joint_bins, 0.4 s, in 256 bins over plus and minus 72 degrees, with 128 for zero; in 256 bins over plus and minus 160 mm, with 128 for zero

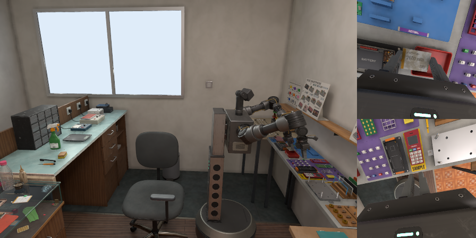R joints 136 43 -124 128 -67 10 -10, 476 -300 1014, 25 0 -97, -1 -100 -1, 13. L joints 110 15 -115 109 -66 -10 1, 559 112 905, 37 -1 -93, -3 -100 0, 69. Torso joints 662. Base. Camera -318 -1877 1754, -7 96 -29, 100 7 0

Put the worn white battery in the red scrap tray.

128 128 128 128 128 128 128 30 127 117 128 118 129 131 129 149 128 128 128 128
